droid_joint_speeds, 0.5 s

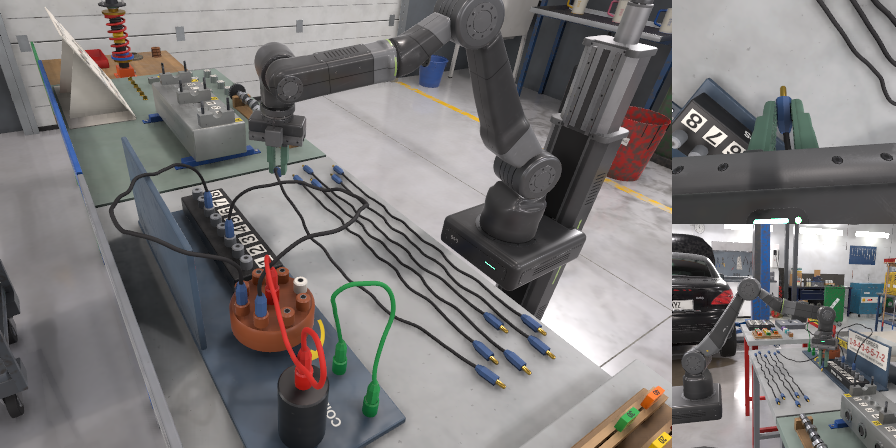R joints 14 43 56 -5 82 -64, 626 -229 118, -4 -9 -100, -77 63 -2, 14. Torso joints 337. Base. Camera 1021 575 590, -47 -68 -57, -84 53 6

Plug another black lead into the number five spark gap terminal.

[0.05, -0.03, -0.09, 0.68, -0.54, 0.62, 1.00, 0.000, 0.000, 0.000, 0.000]
